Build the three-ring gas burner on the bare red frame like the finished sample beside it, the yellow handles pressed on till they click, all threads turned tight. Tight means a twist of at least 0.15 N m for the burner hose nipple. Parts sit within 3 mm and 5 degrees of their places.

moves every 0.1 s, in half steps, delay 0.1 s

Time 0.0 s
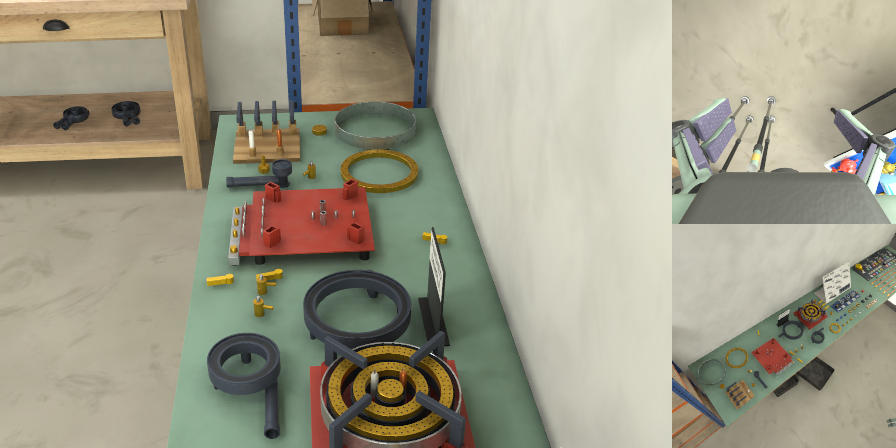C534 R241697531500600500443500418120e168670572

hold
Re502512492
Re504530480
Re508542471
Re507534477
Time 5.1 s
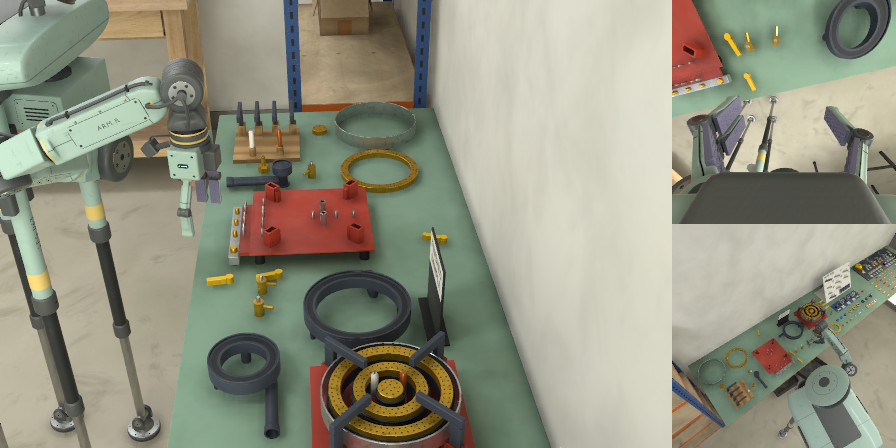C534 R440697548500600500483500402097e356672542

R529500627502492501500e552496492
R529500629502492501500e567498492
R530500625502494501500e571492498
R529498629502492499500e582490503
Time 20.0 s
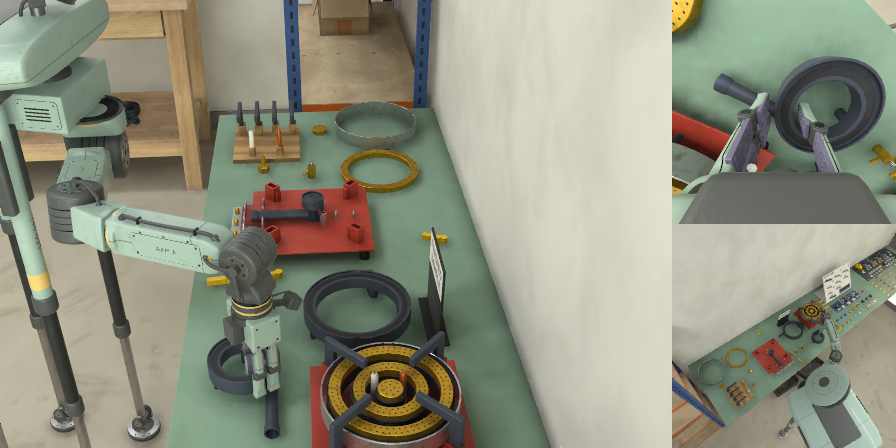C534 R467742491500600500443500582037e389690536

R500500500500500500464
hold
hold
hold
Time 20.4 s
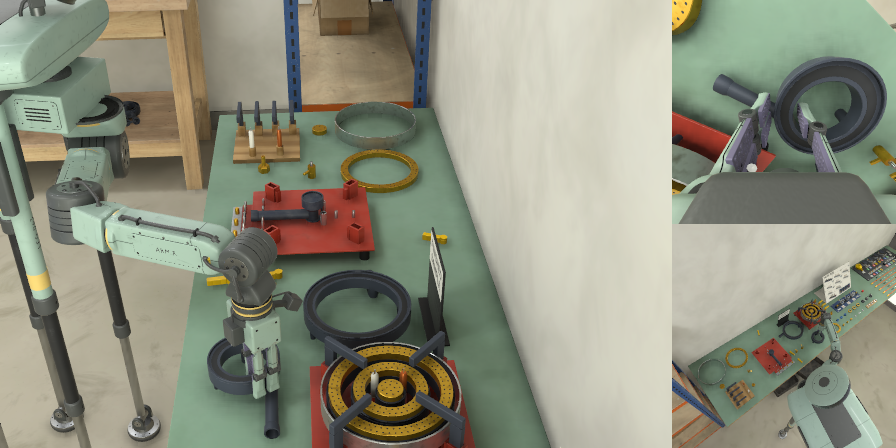C534 R467743491500600500443500582032e389690536

hold
hold
hold
hold
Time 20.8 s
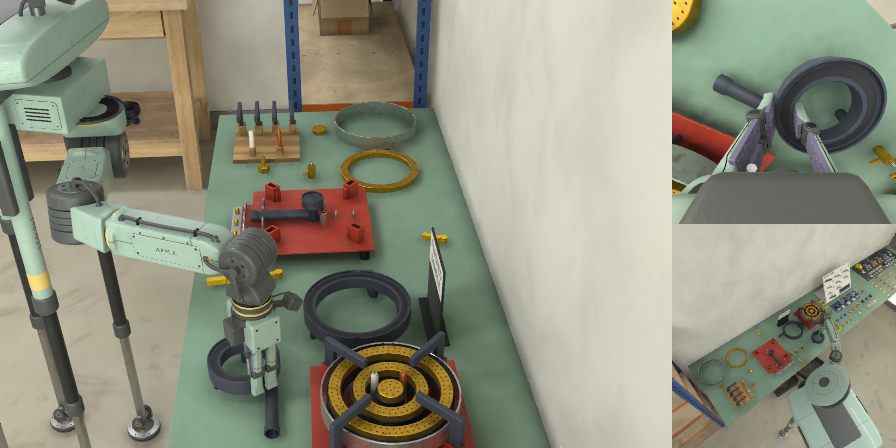C534 R467743491500600500443500582022e389690536

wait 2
R500498500
R500492500
R499476502e501482504
R499454504500496500500e504472507
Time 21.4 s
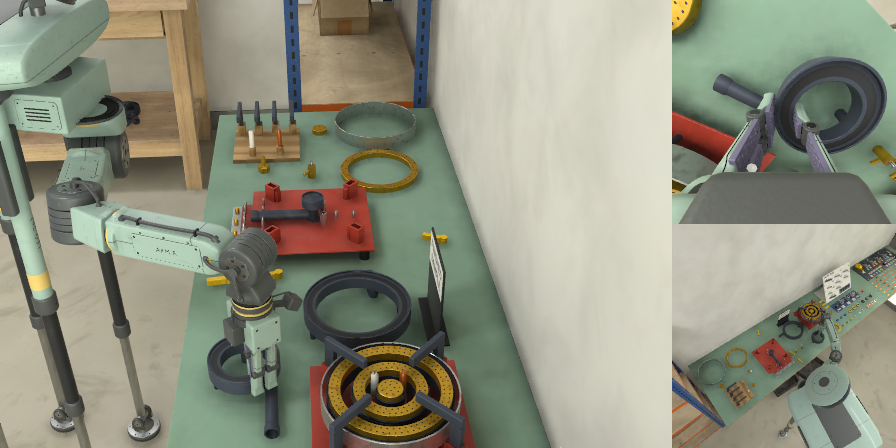C534 R467743491500600500443500582022e389690536

R500430515500484500500e504466509
R501414525502472501500e505464512
R503410538502458501500e498460514
R504416549502446501500e496462513
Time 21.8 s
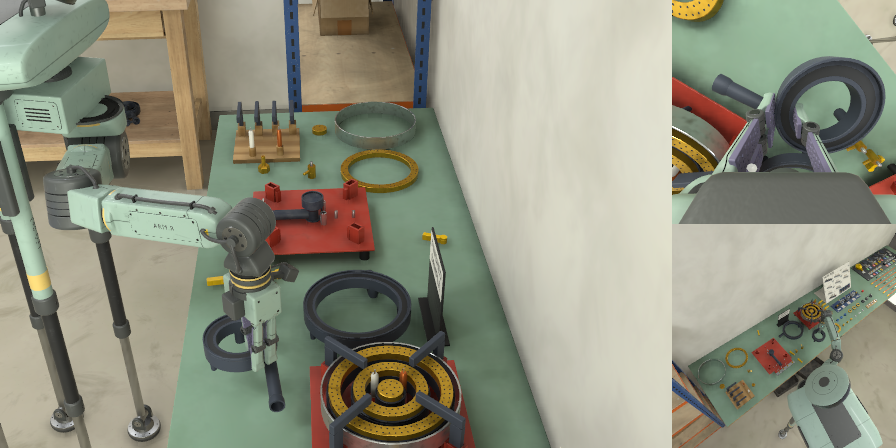C534 R467729494500600500432500573022e389683538

R504428557502436501500e493468510
R503444559502434501500e490478507
R503464561501432502500e488486505
R503482559501434502500e491494502
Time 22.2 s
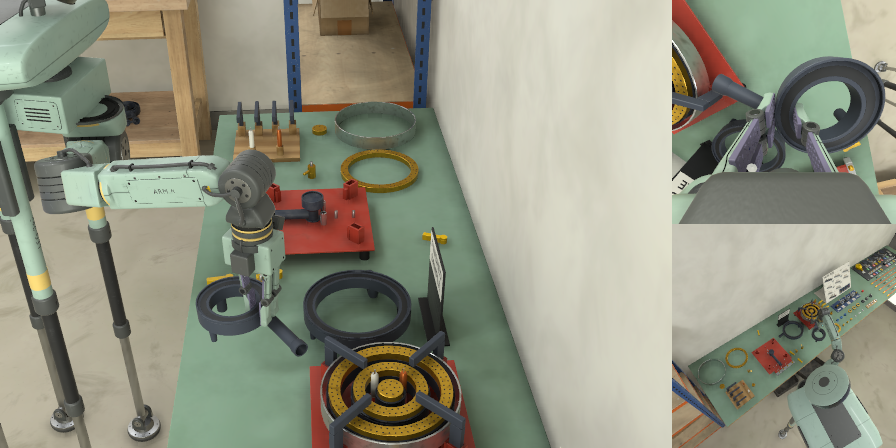C534 R468716506501600500407501536022e386677539

R503490559501434502500e490500499
R504494557501436502500e490504499
R505494562502432501500e492504498
R505496562501432502500e496504499
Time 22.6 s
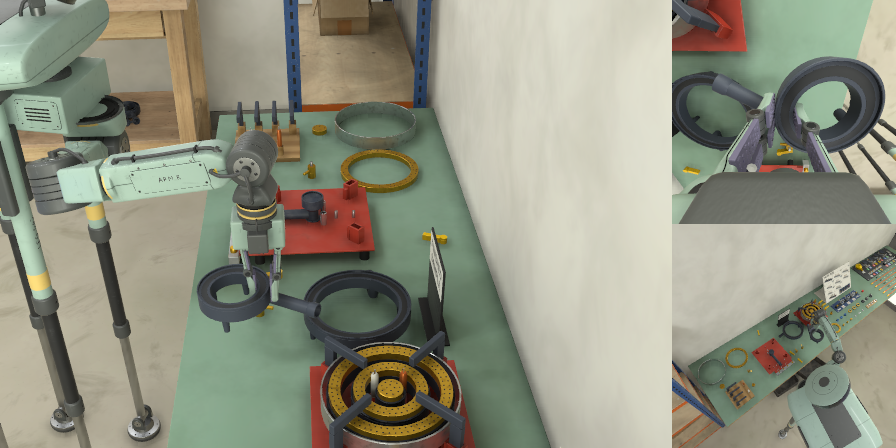C534 R469715518501600500401501488022e383677539

R503494559499432502500e498504499
R503494559499434502500e500504500
R503494559499434502500e502506499
R505494562499432502500e507506498
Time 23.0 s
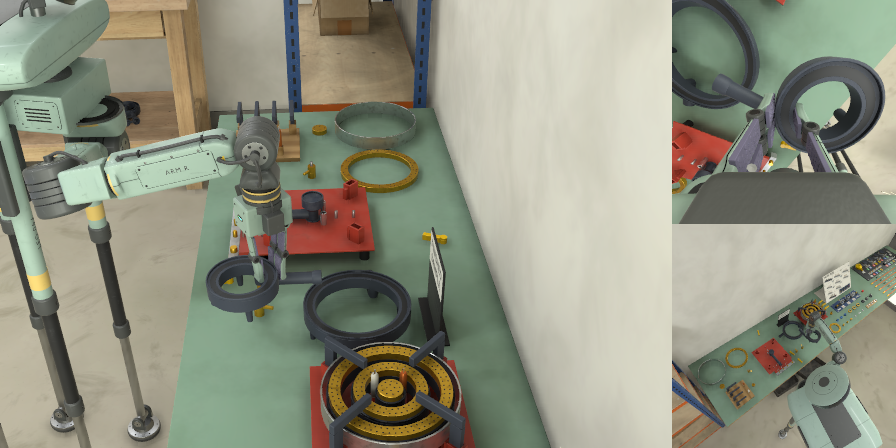C534 R470715531501600500418501442022e382678538

R505494560499432502500e511506499
R503494559499434502500e511508499
R503494559499436502500e513506500
R505494560499434502500e515506500
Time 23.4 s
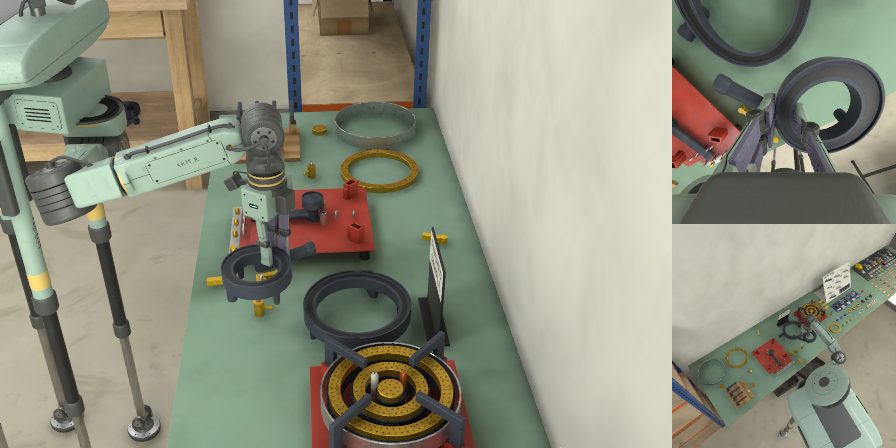C534 R471715543501600500455500411022e384680538

R505494560499432502500e511490505
R503496559500434500500e506480508
R503494559498434499500e510484507
R503494559498434499500e518500503
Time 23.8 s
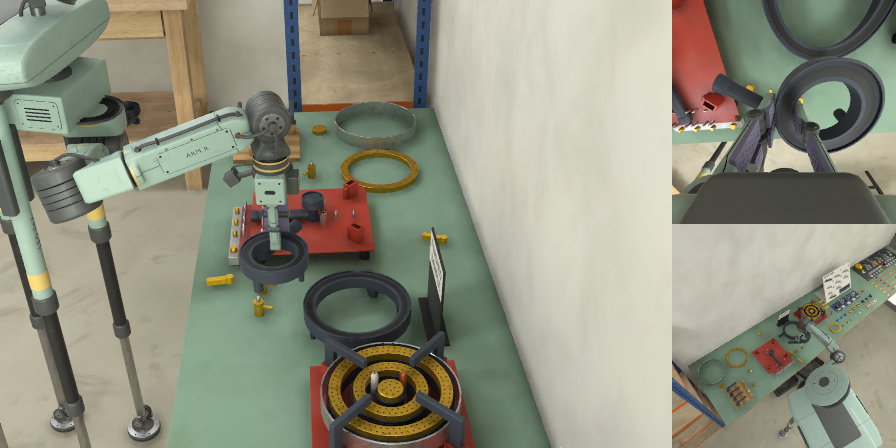C534 R472715556500600501503501400022e386680538

R503494559498434499500e525508501
R503494559498434499500e524504503
R505494560498432499500e518482509
R505494560498434499500e518478511
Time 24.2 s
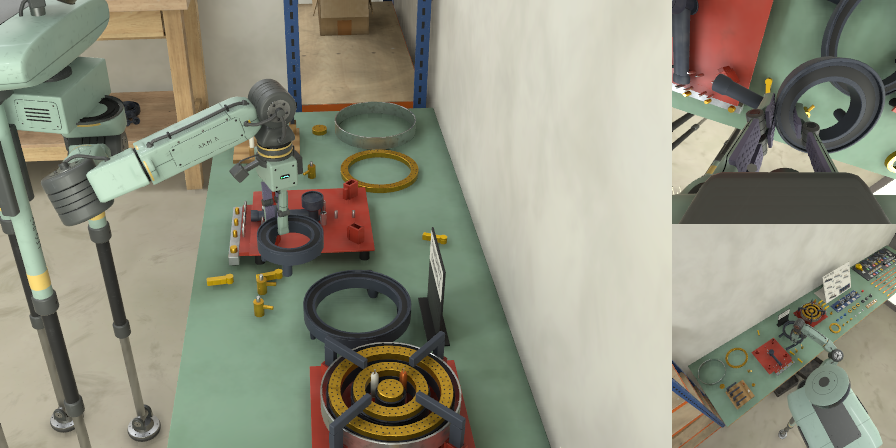C534 R472715568500600501550501413022e390681539

R503494559498434499500e525494507
R503494559498434499500e530508505
R503494559500434500500e534510506
R503494559500434500500e533504508
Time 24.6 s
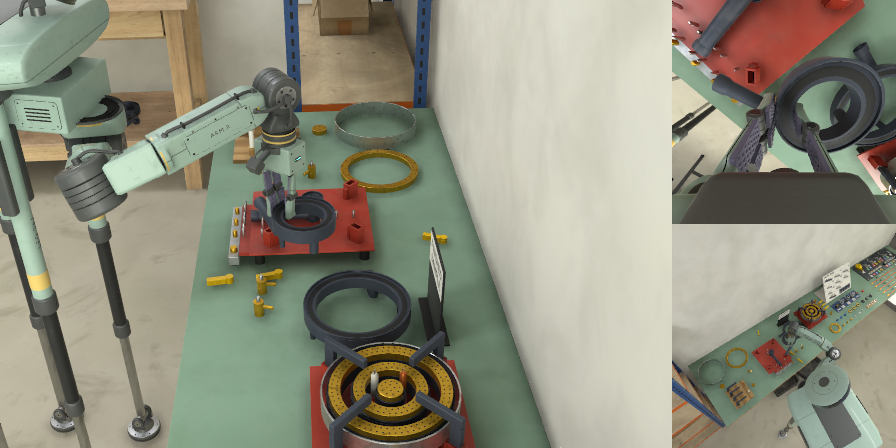C534 R473715581500600500584500446022e396680540

R503494561499432498500e523484513
R505494562499432498500e521482513
R503494559499434498500e532494513
R505494560501432498500e540510512
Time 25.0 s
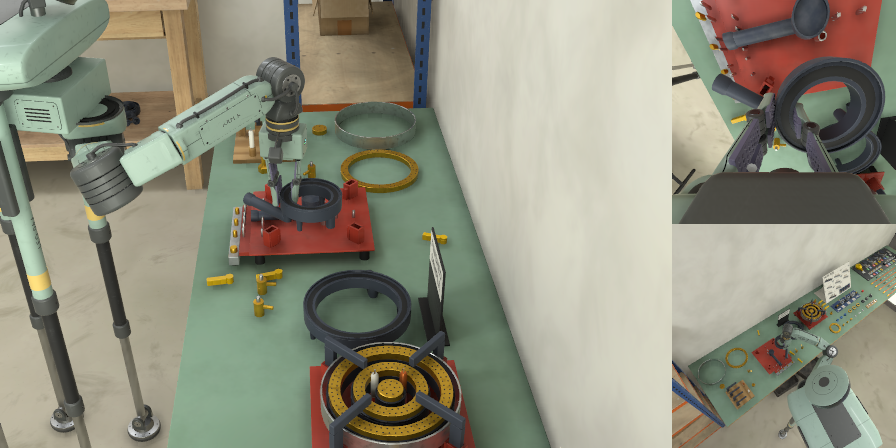C534 R474715593499600500600501492022e402678543

R504494557501434498500e542514512
R505494556501438498500e538508513
R502494551501446498500e522482517
R501496538501458498500e511478514
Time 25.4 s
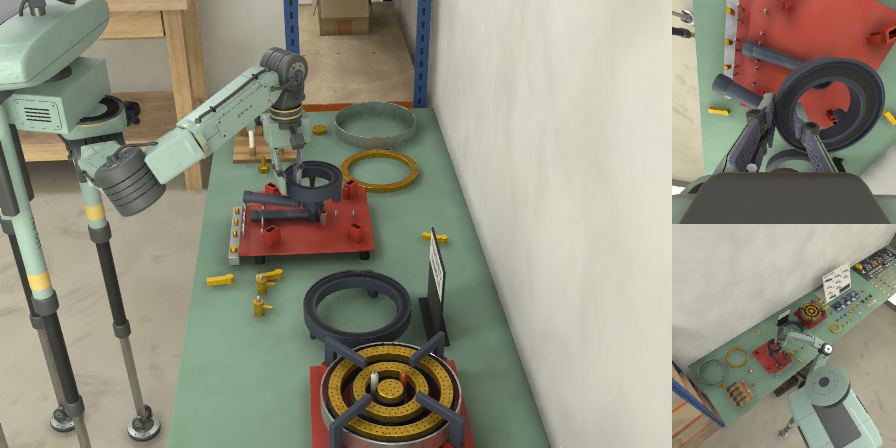C534 R475715605499600500592501539022e411680546

R501502523501474496500e506490508
R500510513501486498500e504506499
R501522504501494498500e501512496
R499530502e498516493
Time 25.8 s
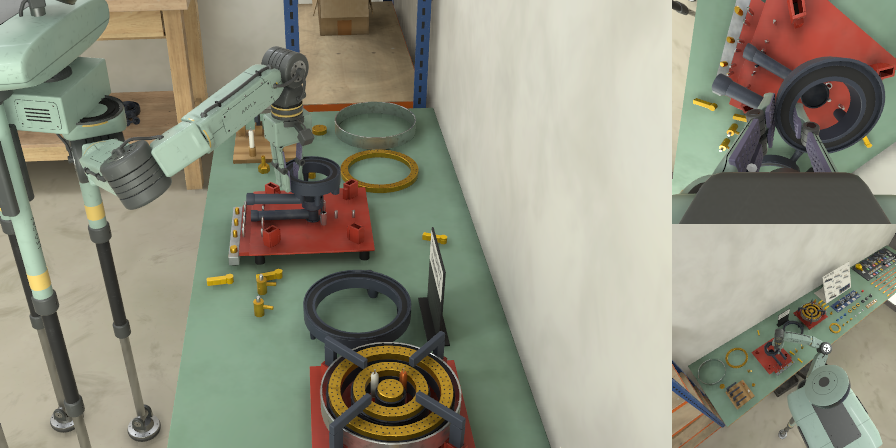C534 R475718610500600499584501554022e413678548

R500532500e496518491
R500526500e498516493
R500516500502500499500e497510495
R498506499e497506497
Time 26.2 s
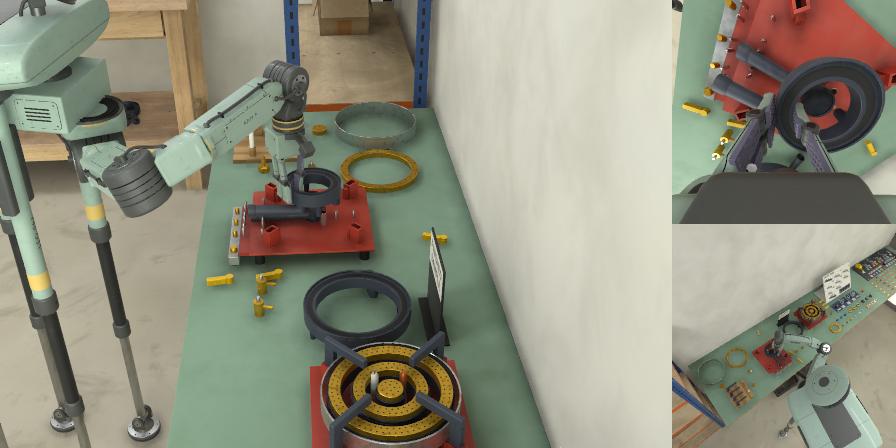C534 R475725610500600499584500555022e414682547

Re496498499
hold
R500494500
hold
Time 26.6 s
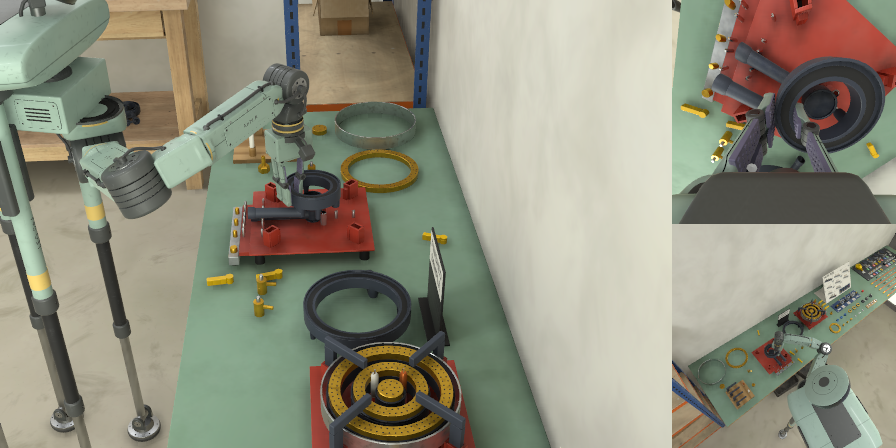C534 R475726610500600500584500555022e413682546

hold
R500496500501500496500
R501496498504498495500
R499500498504498493500
R498504499
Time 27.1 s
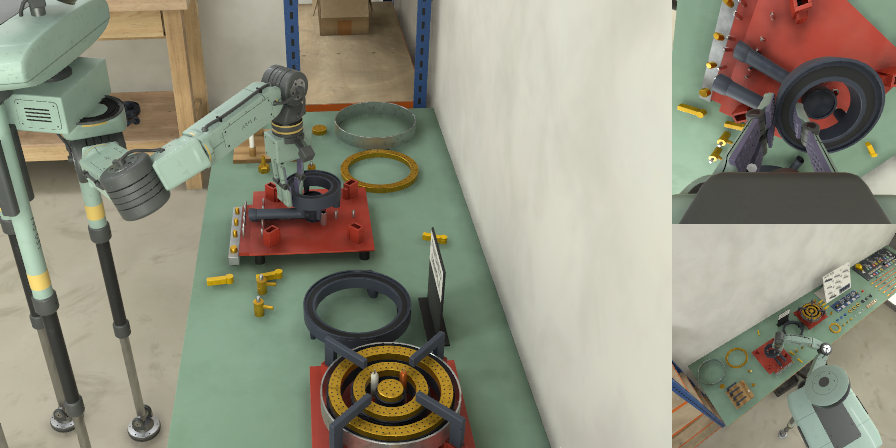C534 R475726609501600501583498555022e413683546

R499506502
R500506500
R500506500
R498506499
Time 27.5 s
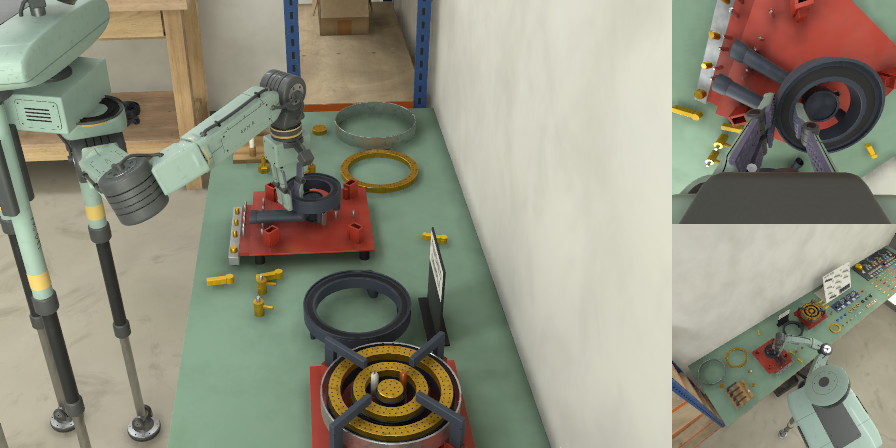C534 R475729609503600501583497555022e412685545

R500506500
R500506500
R500506500
R500506500
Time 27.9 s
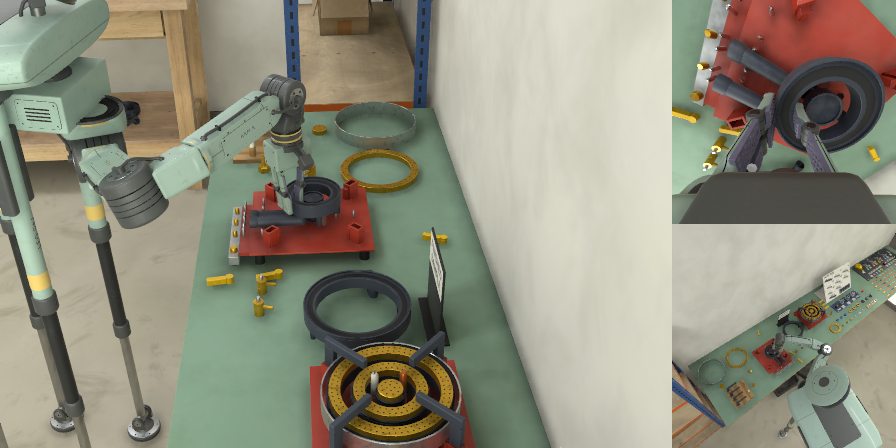C534 R475731609503600501583497555022e412686544

R500506500
R500506500
R500506500
R500506500
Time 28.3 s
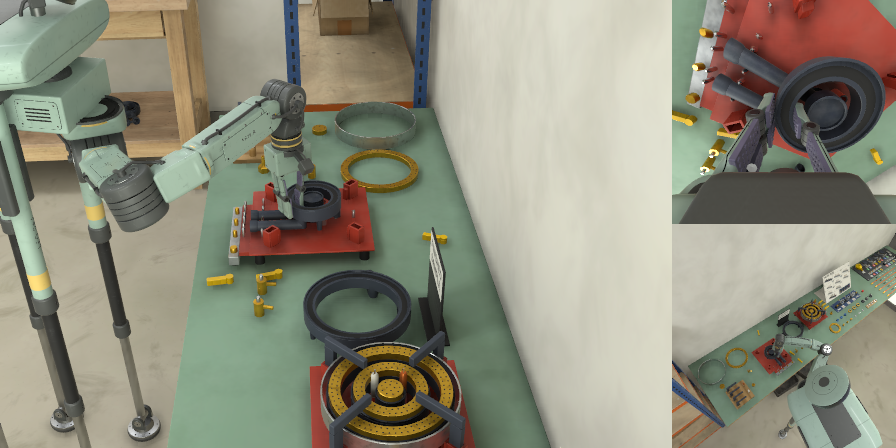C534 R475733609503600501583497555022e412688544

R500502500
hold
hold
R500494500
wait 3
R500500500500500500510
R498502499500500500505
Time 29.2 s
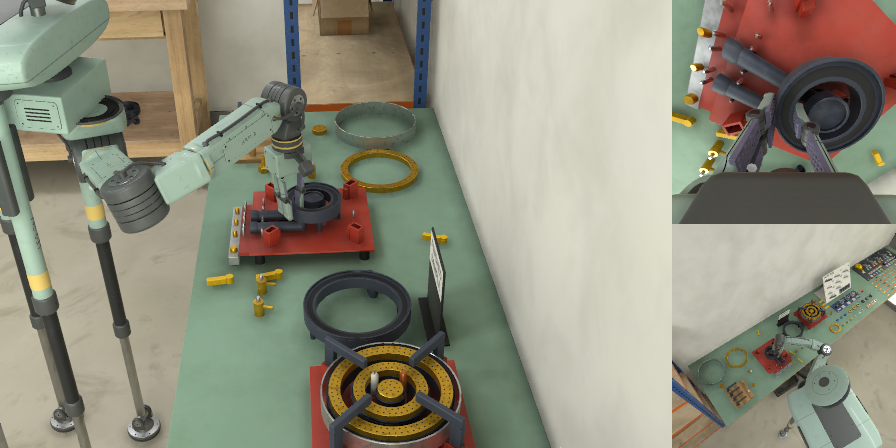C534 R475734609502600501583497555022e412688544

R498504499
hold
hold
hold
hold
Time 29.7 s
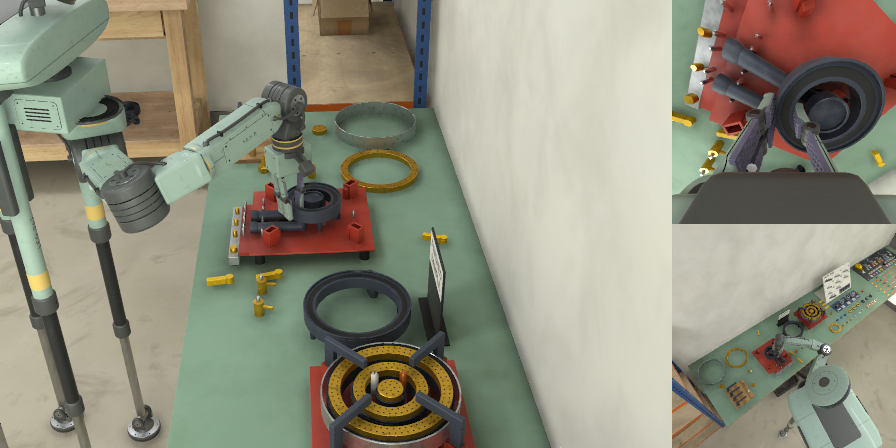C534 R475734609502600501583498555023e413688544

hold
hold
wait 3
R499490502
R499476502500500500540
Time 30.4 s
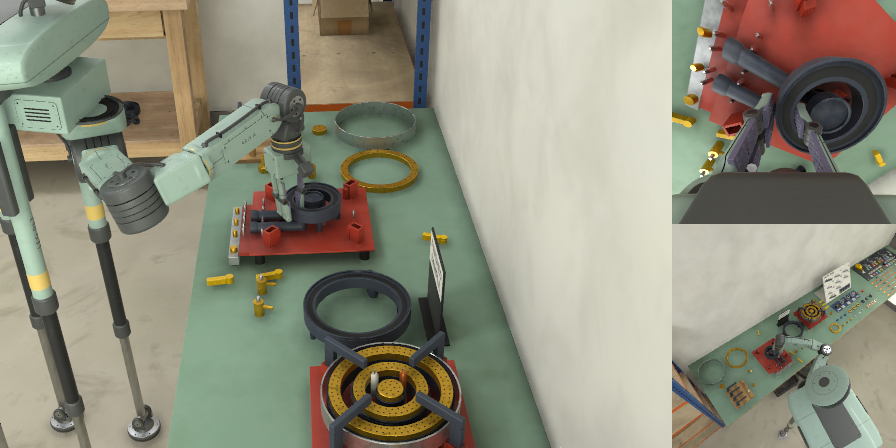C534 R475734609503600501583497555027e412689544

R500460500500500500540
R503452497500504500540e498474506
R510466488500516500540e494474505
R519484478500532500540
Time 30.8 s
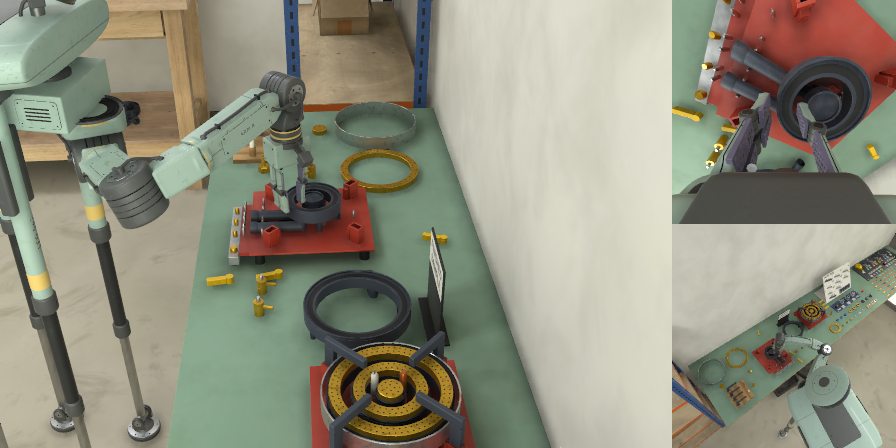C534 R475727609503600501584497554038e412685545

R531498465499552502534
R543500452499572502500e496480505
R548500443500584500500e496476507
R551498440500588500500e498478508
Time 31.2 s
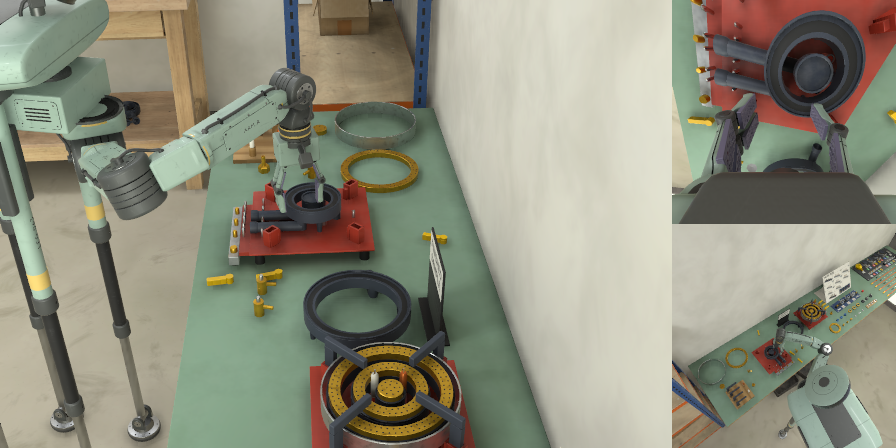C534 R481726603502600500597498523074e412682546

R550500442500588500500e504480509
R550500442500586500500e509482511
R550500442500588500500e513484512
R550500442500588500500e515488513
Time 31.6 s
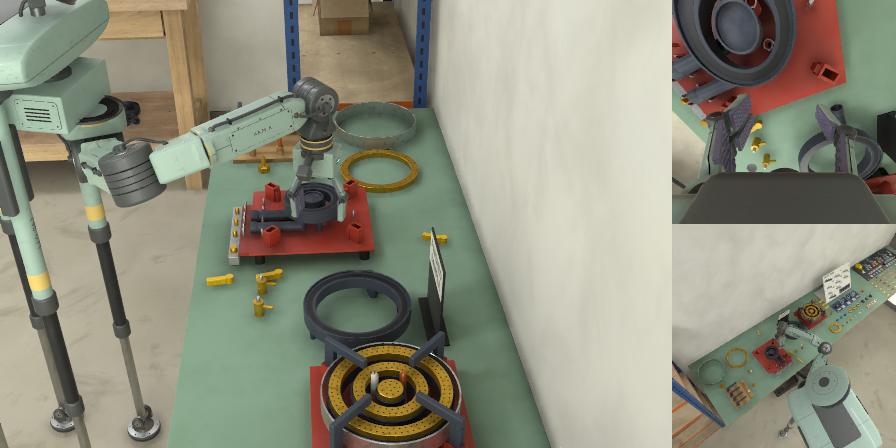C534 R492725590501600500592499460081e412677548

R550500442500588500500e518490516
R550500444500586500500e522492517
R550500442500588500500e523490519
R548502443500586500500
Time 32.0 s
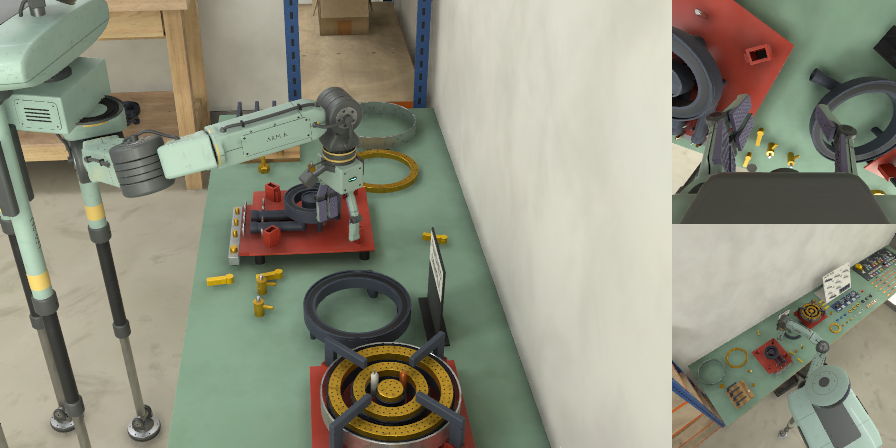C534 R502725578500600500550500414081e417675551

R545510446498580499500
R541520452499572498500
R528538469501550498500
R516550482501530498500e509516498
